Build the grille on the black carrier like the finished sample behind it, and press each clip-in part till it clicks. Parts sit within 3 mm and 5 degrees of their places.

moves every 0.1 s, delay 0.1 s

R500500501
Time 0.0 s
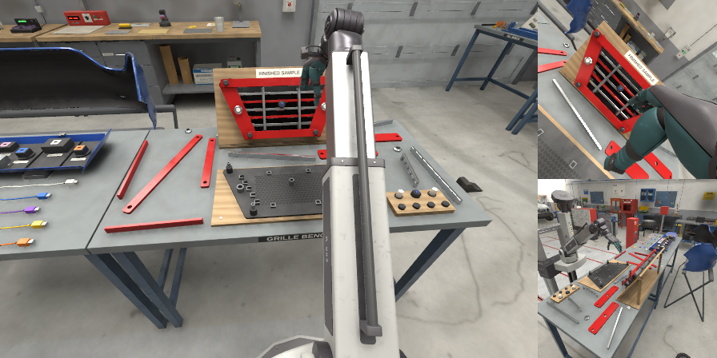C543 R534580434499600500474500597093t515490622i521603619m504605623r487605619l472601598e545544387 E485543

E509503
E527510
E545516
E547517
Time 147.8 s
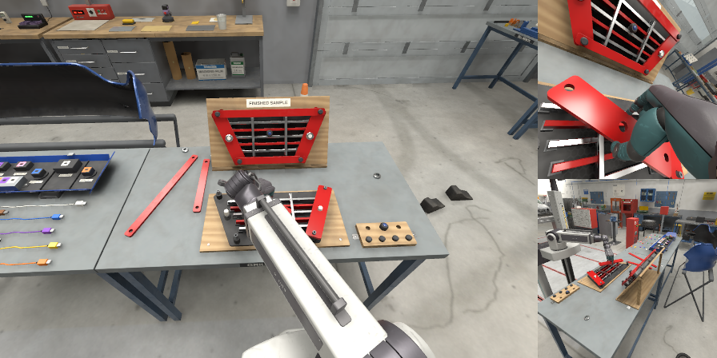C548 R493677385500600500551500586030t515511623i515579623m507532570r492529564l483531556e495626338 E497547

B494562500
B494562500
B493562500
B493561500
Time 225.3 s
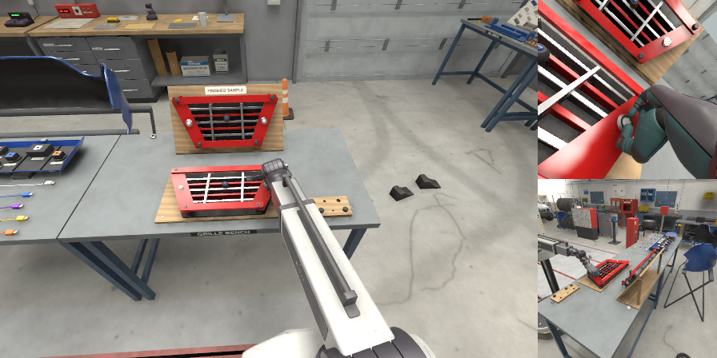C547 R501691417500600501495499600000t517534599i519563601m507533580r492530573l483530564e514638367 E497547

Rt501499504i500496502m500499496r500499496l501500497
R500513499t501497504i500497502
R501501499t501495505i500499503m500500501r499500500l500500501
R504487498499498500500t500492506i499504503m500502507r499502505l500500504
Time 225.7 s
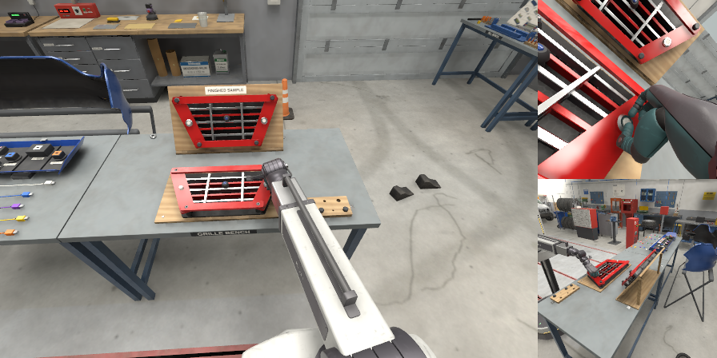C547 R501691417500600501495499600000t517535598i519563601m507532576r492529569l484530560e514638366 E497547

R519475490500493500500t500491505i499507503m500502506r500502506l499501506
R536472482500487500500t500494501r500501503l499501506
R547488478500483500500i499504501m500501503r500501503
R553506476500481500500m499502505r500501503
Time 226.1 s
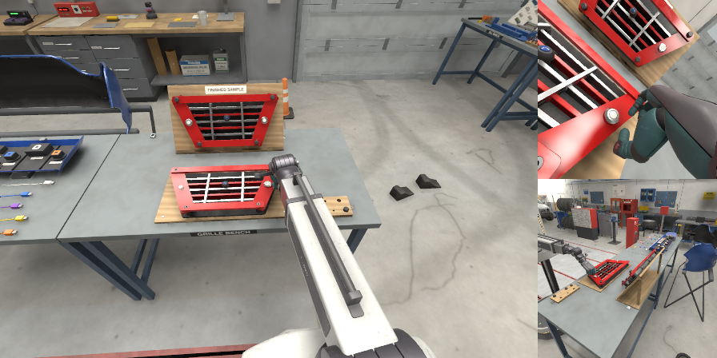C548 R510682412500600500484500599011t517526604i518569605m507534582r492530575l482531566e524630361 E497547

R555513475499480500500l500501502
R555514475499479499500l500502503
R555513475500479499500m500501501
R553513476499480499500
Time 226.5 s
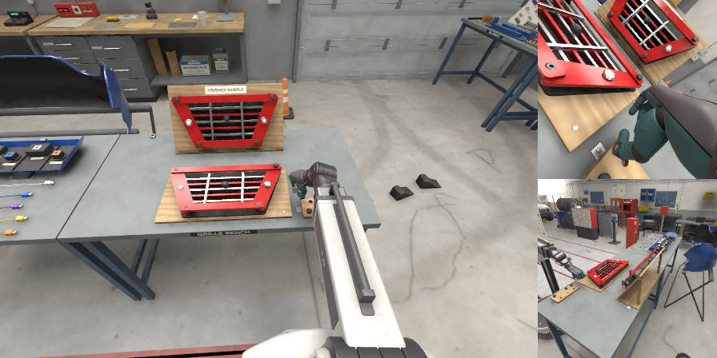C548 R533686401500600500456499590013t517525604i517571605m506536586r492531577l482532569e548633353 E497547

R545513479499483499500
R537513483499486500500
R523515490499491500500
R512517496499495499500
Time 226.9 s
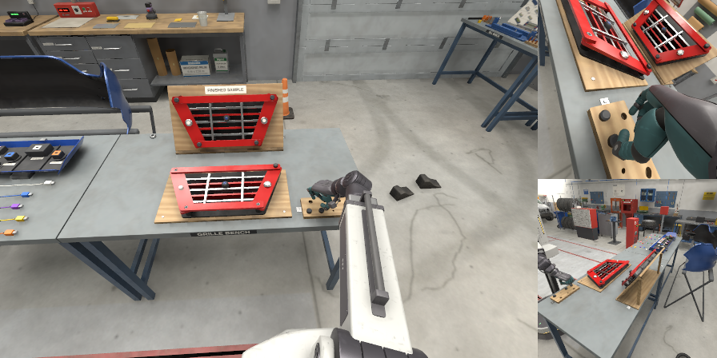C548 R553692392499600501434499575014t517525604i517571605m506536586r492532578l482533570e569638349 E497547

R504512499
hold
hold
R501500501
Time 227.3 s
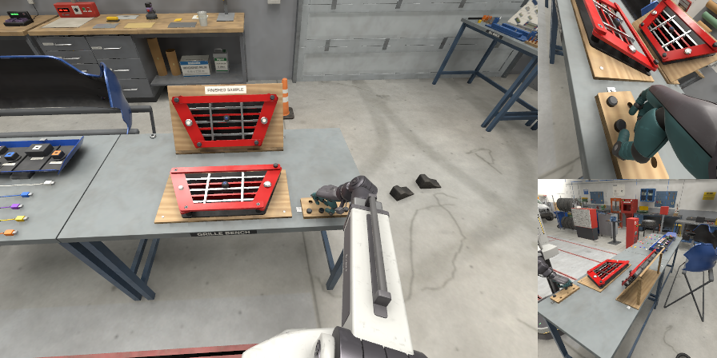C548 R556696390500600500431500572014t517525604i517571605m506536586r492532578l482533570e572641349 E497547

hold
hold
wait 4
R499500501
hold
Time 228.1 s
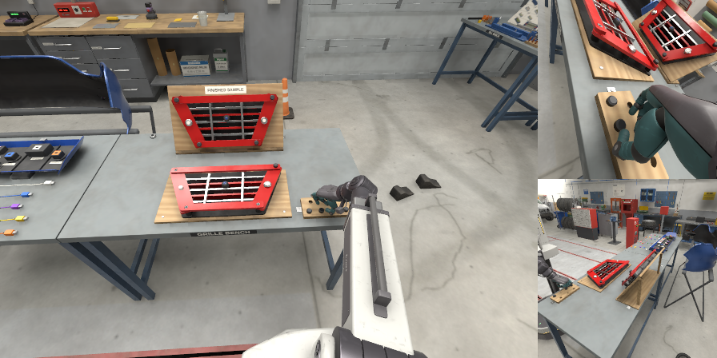C548 R556696390500600500431500572014t517525604i517571605m506536586r492532578l482533570e572641349 E497547

hold
hold
R500507500
R500513499
R500514499
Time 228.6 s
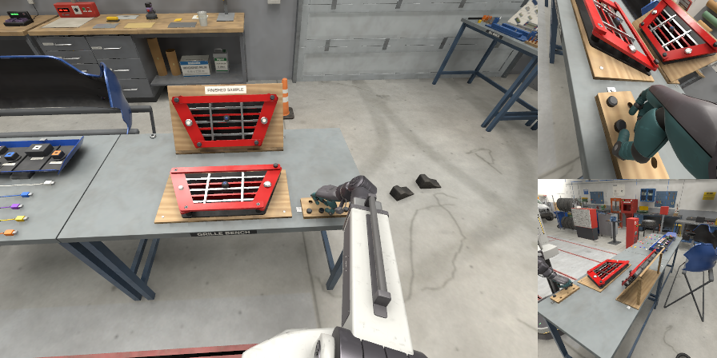C548 R556697390500600500431500572014t517525604i517571605m506536586r492532578l482533570e571642349 E497547

R500511500
R500506500
hold
R500503500
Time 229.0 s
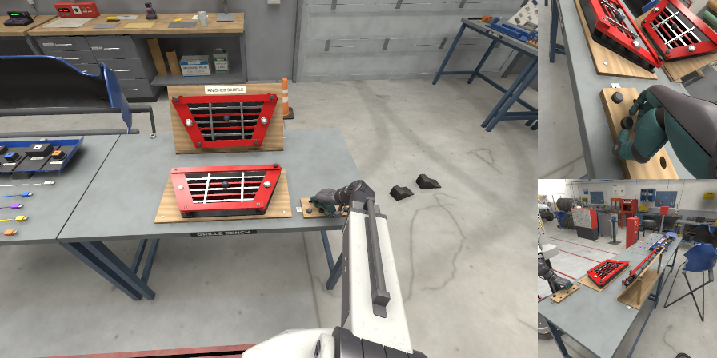C548 R556701390500600500431500572014t517525604i517571605m506536586r492532578l482533570e571646349 E497547

Rt500503500i500497501
Rt500505501i500496501
Rt500504500
Rt500503500i500496500
Ri500496500
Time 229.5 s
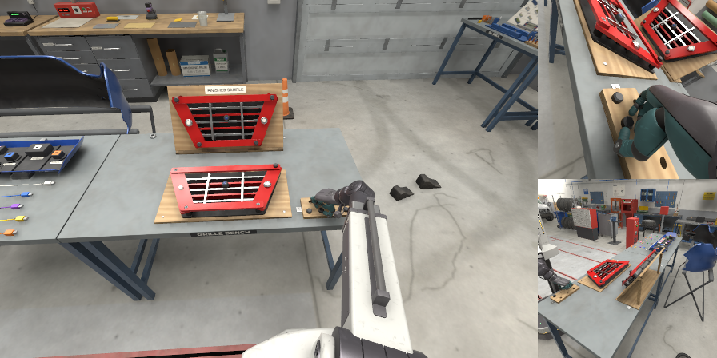C548 R555701390500600501431499572009t517529604i517569605m506536587r492532578l482533570e571646349 E497547

Rt500497500
Ri500496501
Rt500497500
Ri501496500
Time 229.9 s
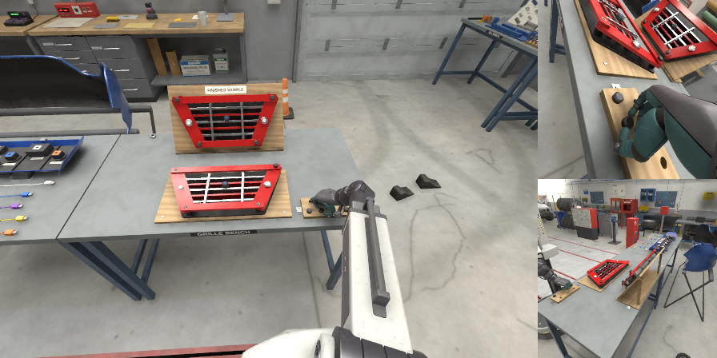C548 R555701390500600501431499572008t517528604i518566604m506536587r492532578l482533570e571646349 E497547

Ri501496500
Ri501496500
Ri500499501
Rt500503499i500499500m500500499
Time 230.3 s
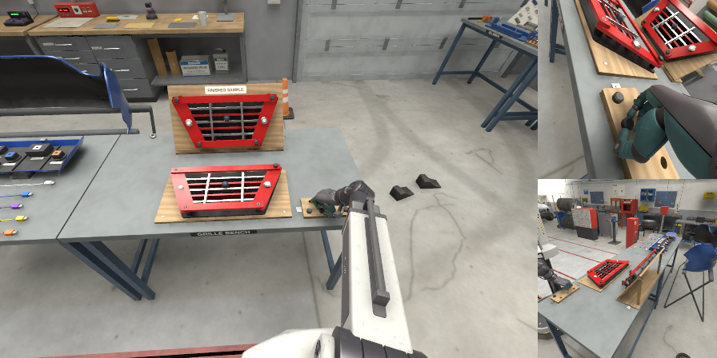C548 R555702390500600500431500572008t517526604i519562604m506536587r492532578l482533570e571646349 E497547

Rt500505499i500497499m500498496r500499496l501499497
Rm500498496
Ri500496499m500498496r500499496l502499496
Rm500498496r500499496l502499496
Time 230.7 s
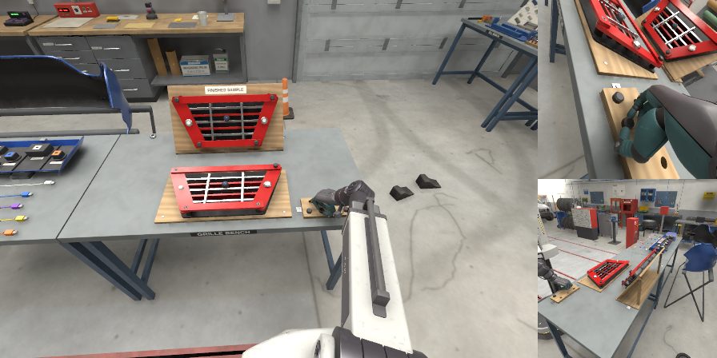C548 R555702390500600500431500572004t517529604i519562604m506535583r492531575l482532568e571646349 E497547

Rm500499496r500499496
Rm500499496r500499496l501499496
R500495501m501499496r500499496
R498481501m501499496r500499496l500500498
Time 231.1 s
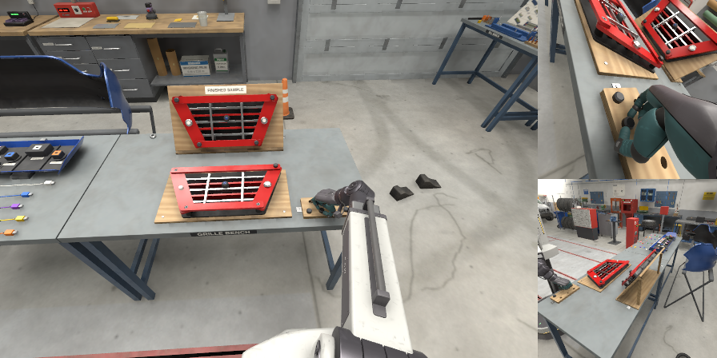C548 R555702390500600500431500572003t517530604i518562604m506533579r492530571l483531563e571646349 E497547

R485471501500498500500m500499496r500499496l500501498
R465471501500494500500i501497499m500500498r500500497l500501500
R450477501500492500500i501496498
R442484501500491501500
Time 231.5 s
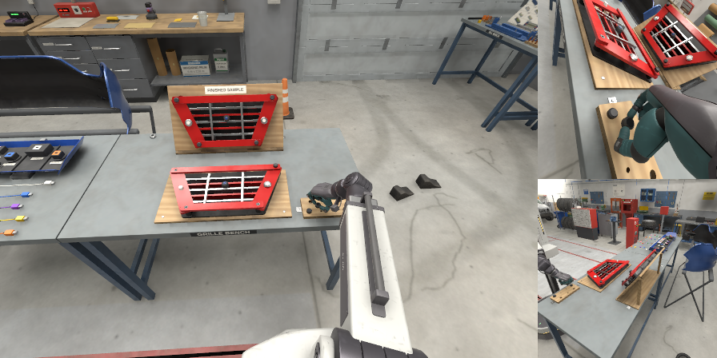C548 R548691390500600500428500569003t518530604i518562604m507532574r492529568l483531560e565637349 E497547

R439489501500490501500r499501498l501500500
R439491501500490501500m500500499
R438491501500491501500r500500497
R440491501500491501500
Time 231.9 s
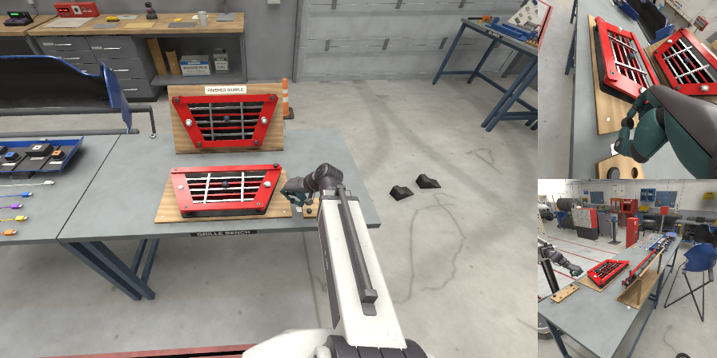C548 R522685389501600500419500558003t518530604i519562604m507533574r492529567l483531559e546632352 E497547

R445492501500491501500
R453494501500492501500
R464500501500494501500
R479509502
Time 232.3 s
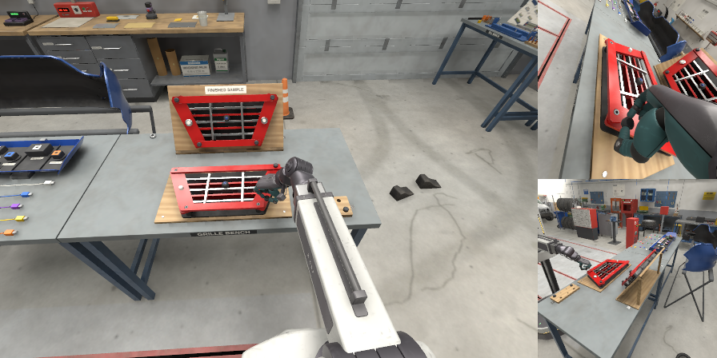C548 R498681389501600500412501547003t518530604i519562604m507533573r492529566l483531559e528629355 E497547

R491512501
R498507501500499501500t499500499i500497499m500500501r499500500l501500502
Rm500501503r499501502l500500503
Rm500501504l500500504
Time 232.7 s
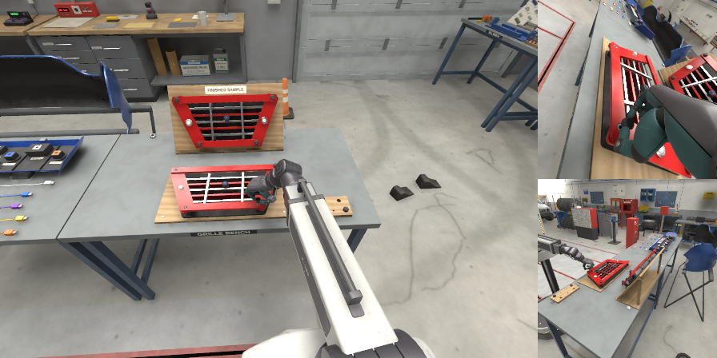C548 R492685389500600500411500545003t518529604i519562604m507533573r492529566l483531559e524632356 E497547

Rt500501499r500500501
hold
hold
R502500501
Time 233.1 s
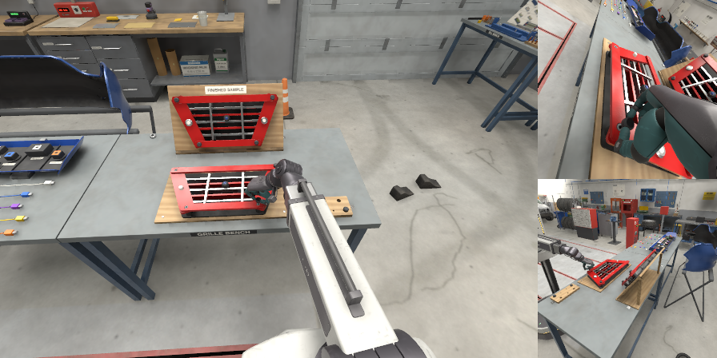C548 R492685390500600501410500544004t517529604i518562604m507533577r492530569l482531562e524632356 E497547

Rm499500501r499500500
hold
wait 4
R500502500
R499504500499500501500
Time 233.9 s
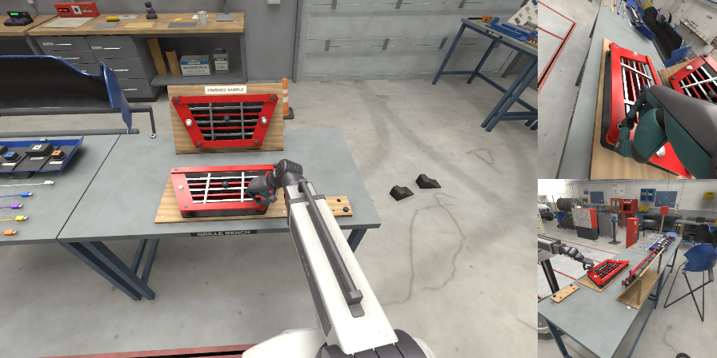C548 R492685390500600501410500544004t517529604i518562604m506533578r491529570l482531563e524632356 E497547

R500505501
R501505501
R501504500
R500503500
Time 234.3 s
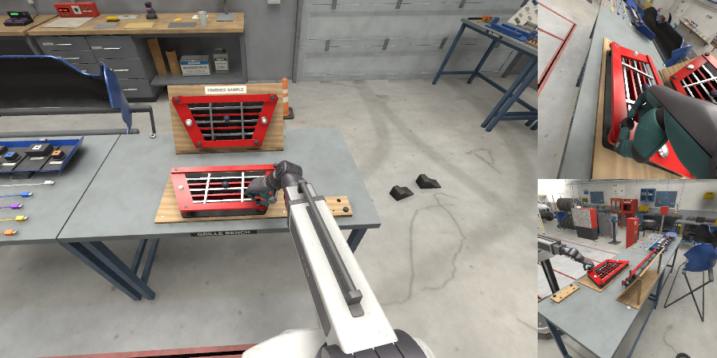C548 R492687389499600500410500544004t517529604i518562604m506533578r491529570l482531563e524634357 E497547

hold
hold
R501500501
hold
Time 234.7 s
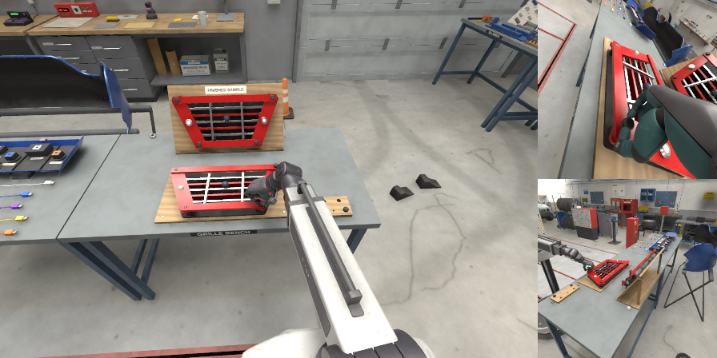C548 R491688389499600500410500544004t517529604i518562604m506533578r491529570l482531563e524635356 E497547

hold
R501502501
R501503501
R501503501t500501500i500499500
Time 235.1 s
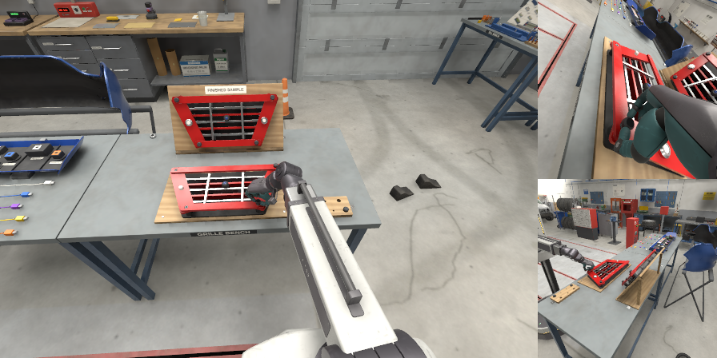C548 R491688389499600500410500544004t517529604i518562604m506533578r491529570l482531563e524635357 E497547

R501503500t500499500i500501500l500500499
R501502500l500500499
Rt500498500i500501500l501500500
Ri500501500l500500501
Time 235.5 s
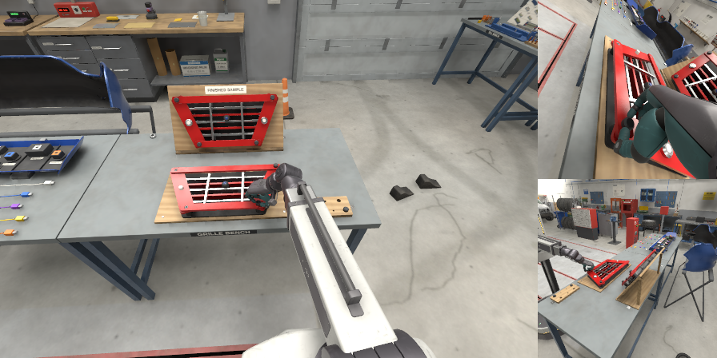C548 R491689389499600500410500544005t517528604i518563605m506533578r491529570l482530562e524636356 E497547

Rt499497500i499503500
hold
Rt500499500i499504501m500501503r500501503l501501503
R501496502t501501500l501500505
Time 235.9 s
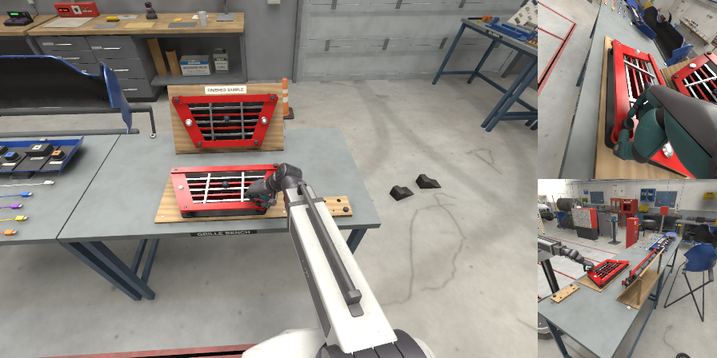C548 R491689389499600500410500544010t517525604i518566605m506533578r491529570l481530562e524636357 E497547

R502492502i500502500m500501503r500501503l501501505
R502493501m500501503r500501503l501501504
R502495501t500502499i500498499m500502506r500501504l500502505
R501496501t500505500i500495500
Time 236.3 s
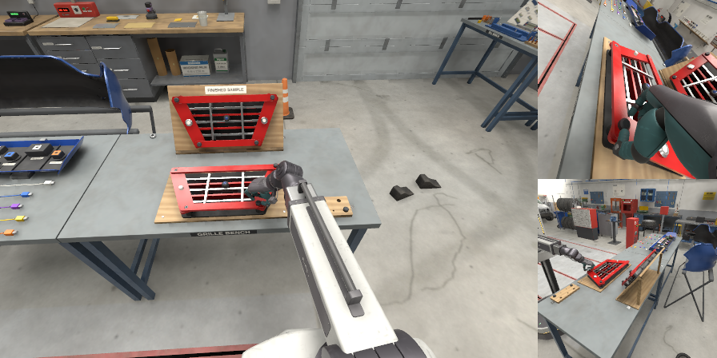C548 R492687390499600500410500544011t517526604i518568605m506535582r491531575l482531567e524634357 E497547

R501498501t500505500
R501499501t500504500i501495499
Ri501495499
Rt500502500i501495499
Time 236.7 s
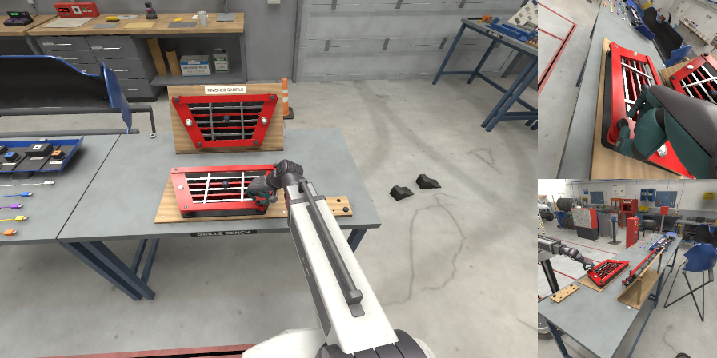C548 R492686390499600500410500544004t517531604i518563605m506536587r491532578l482532570e524633357 E497547

Rt500502500i500495499
Rt500503500i500495499
Rt500504500i501495499
R501503501t500504500i501496499
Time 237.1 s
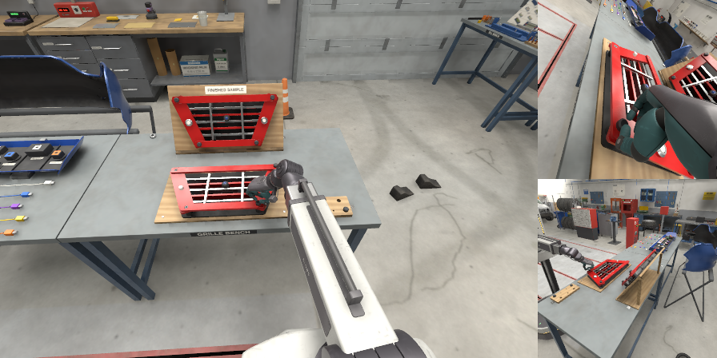C548 R492686390499600500410500544000t517534604i519557604m506536587r491532578l482532570e524633357 E497547

R501505501t500504500
R501506500t500504499
R501507500t500503500
R500509501t501503501
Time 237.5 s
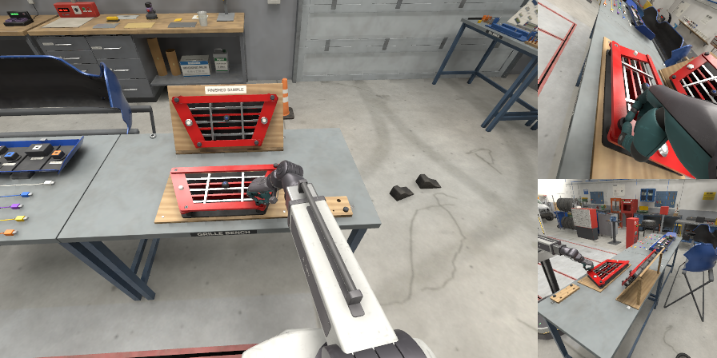C548 R492687390499600500410499544000t517539603i520553603m506536587r491532578l482532570e524634357 E497547

R500511501500500499500t501503502
R500512501
R499514501
R499515501
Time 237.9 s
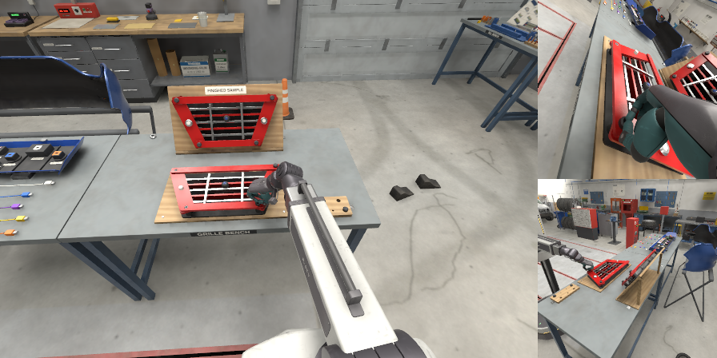C547 R492688390500600500411500545000t517541601i520553601m506536587r491532578l482532570e524635358 E497547

hold
hold
R502499501t501497504i499506504
R508487501t501492505i497511505
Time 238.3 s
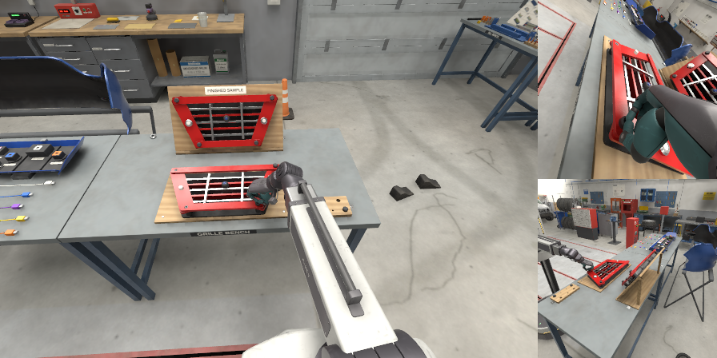C547 R492688391499600500411500545000t517541600i520553600m506536587r491532578l482532570e524635358 E497547

R528485501t501488503i498512504
R549491499t500489501i498510501
R559503499t499491499i499508500
R561511500499500500500
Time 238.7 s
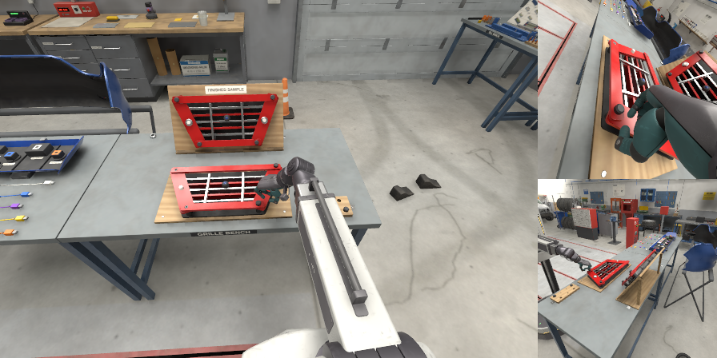C548 R504683390500600500410500545006t518530605i518566605m506536587r491532578l482532570e534631356 E497547

R561514501
R560514501
R552513500
R543513500
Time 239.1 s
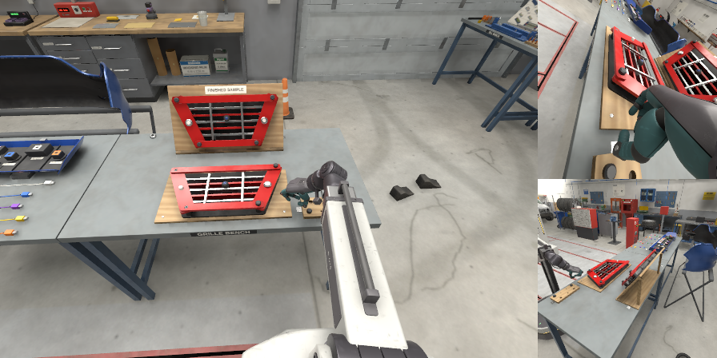C548 R530688390499600500411499545014t517525604i517570605m506536587r491532578l482532570e555635356 E497547

R527516501
R513517501
R505511501
R501504501
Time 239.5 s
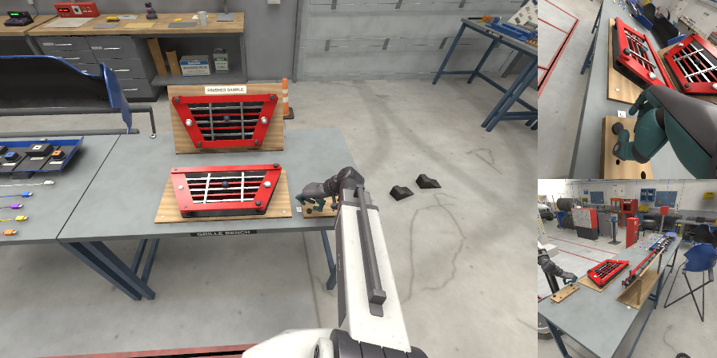C548 R543695390499600500411499545014t517525604i517571605m506536587r491532578l482532570e565641357 E497547

hold
hold
hold
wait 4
R501507500
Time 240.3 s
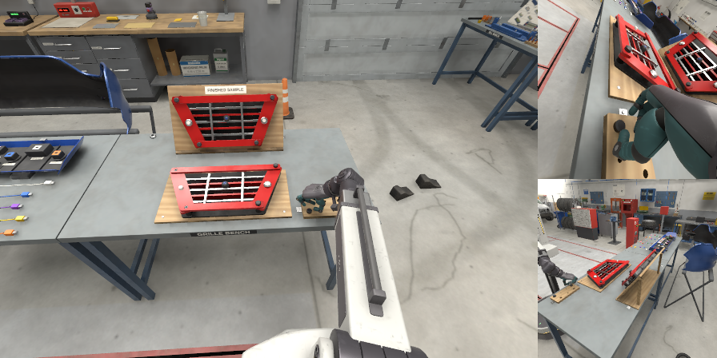C548 R543696390500600500410500545014t517525604i517571605m506536587r491532578l482532570e565641357 E497547

R501514499
R501514499
R501511500
R501507500500500499500
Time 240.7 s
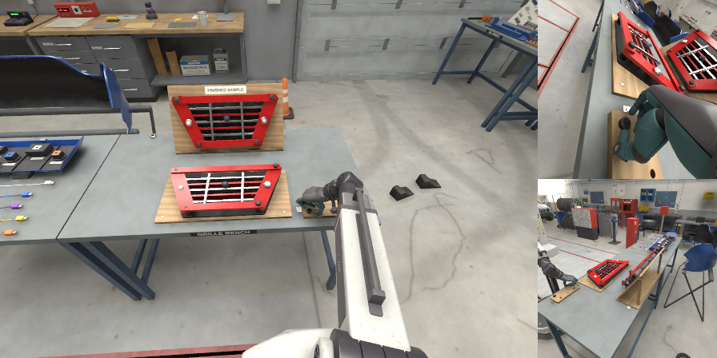C548 R543700389500600500410500545014t517525604i517571605m506536587r491532578l482532570e566645357 E497547

hold
Rt501503500i500498501
Rt500505500i500497501
hold
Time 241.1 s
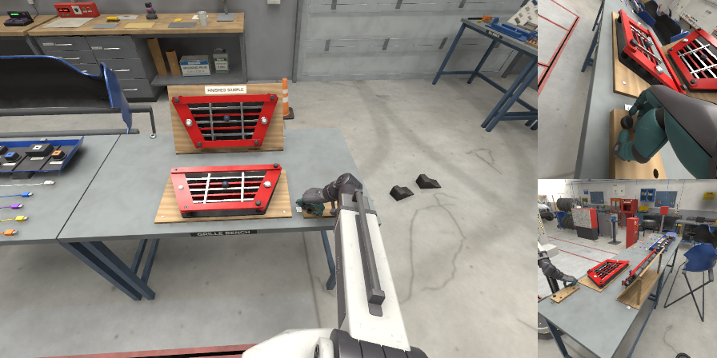C548 R543701389500600500411500545013t517525604i517570604m506536587r491532578l482532570e565646357 E497547

Rt500503500i500497501
Ri500497501
Rt500502500i500497501
Ri500497501
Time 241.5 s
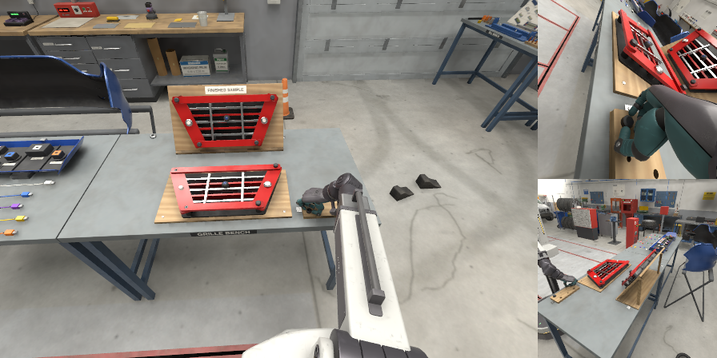C548 R543701389500600500411500545007t517530604i518568604m506536587r491532578l482532570e565646357 E497547

Rt500497500i500497501
Ri500496501
hold
Ri500496500
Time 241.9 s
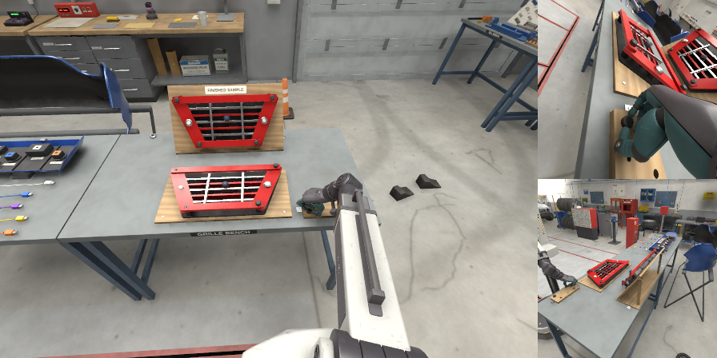C548 R543701389500600500411500545007t517528604i518565604m506536587r491532578l482532570e565646357 E497547

Ri500496500
Ri500501501
Rt500503499i500499500m500500499r500499499l501500499
Rt501505498i501497499m500498496r500499496l502499496
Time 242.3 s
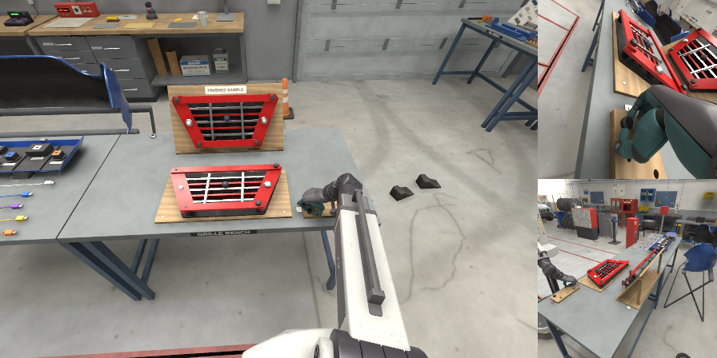C548 R543701389500600500411500545007t517527604i518562604m506536587r491532578l482532570e565646357 E497547

hold
Rm500498496r500499496l502499496
Rt500503499m500498496r500499496l501499496
Rm500498496r500499496l501499496
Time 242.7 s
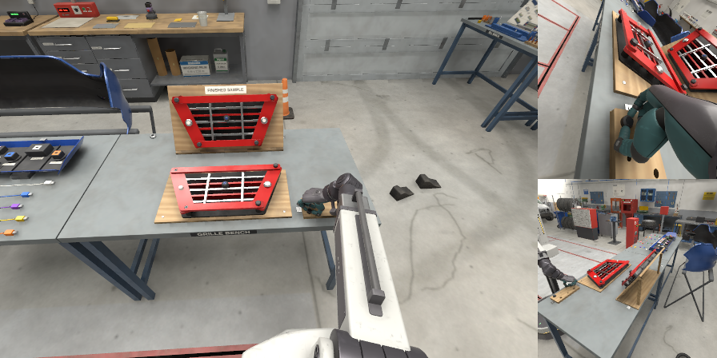C548 R543702389500600500411500545003t518530604i519563603m506534583r492531575l483531566e565646357 E497547

Rm500499496r500499496l501500497
Rm500499496r500499496l501500497
R500494501
R500481501i500496499m500500496r500499496l500501498
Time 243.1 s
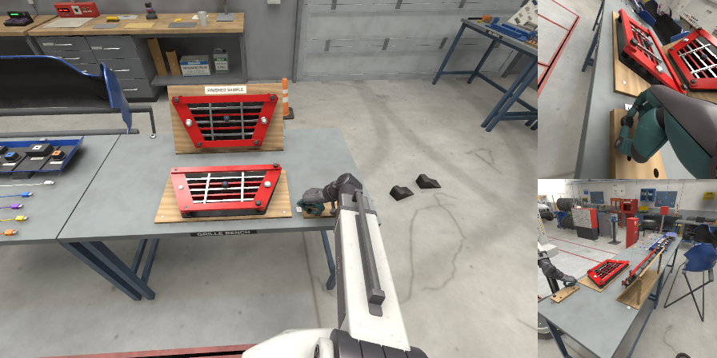C548 R543702389500600500411500545002t518531604i519563603m507533578r492529570l483530561e565646357 E497547

R496465501
R490452501500502500500
R477457501500506500500i501495498m500500498r500500497
R458472502500511501500
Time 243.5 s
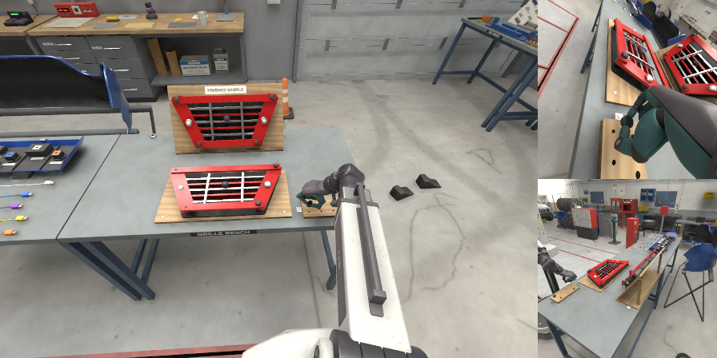C548 R541687389501600500411501546002t518531604i518564604m507533574r492528567l483531559e563634356 E497547

R445487504500514501500
R440495505501515500500
R439499503501515500500
R438500502500516501500
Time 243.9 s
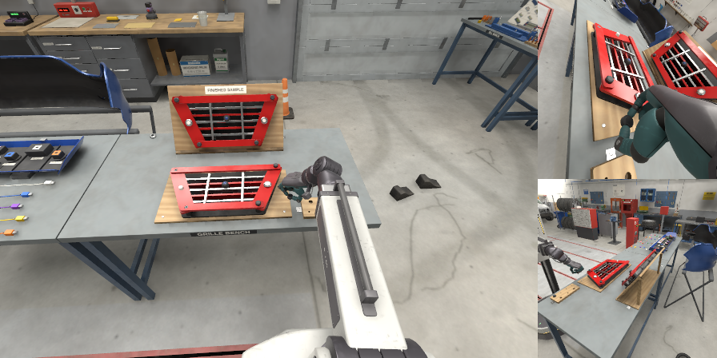C548 R520680390501600500421501562002t518531604i519564604m507533573r492529566l483531558e544628352 E497547

R438501500500516501500
R439501498501515501500
R439500496501515501500
R439500495501515501500
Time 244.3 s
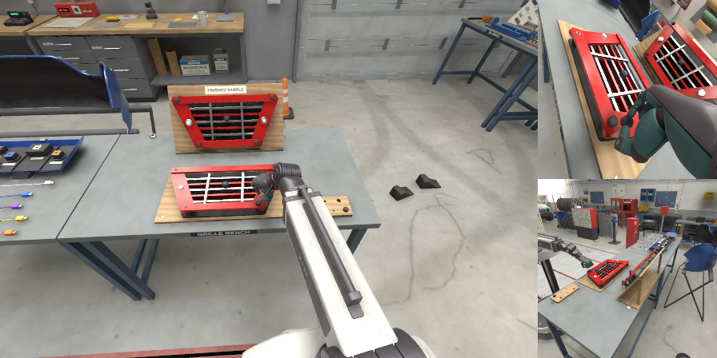C548 R492680390501600499438502578002t518531604i519564604m507533573r492529566l483531558e519628347 E497547

R439500495501515501500
R440500495501516501500t499501499r500501498
R440500496500516501500
R441500497500515501500
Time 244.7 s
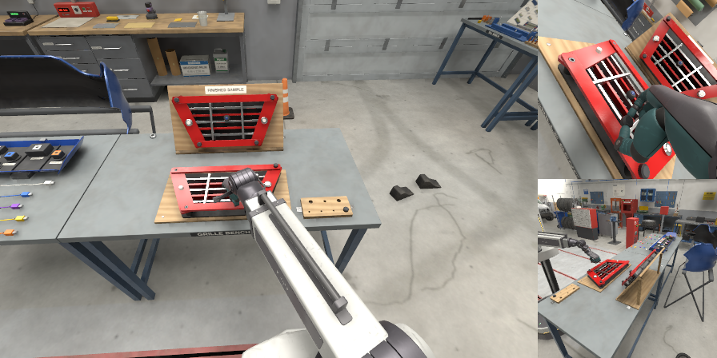C548 R465680387501600500458501591002t518531604i519563604m507533573r492529566l483531558e493628342 E497547

R440500498500515501500
R441500499500515502500
R447500500500514502500
R454501500500512501500
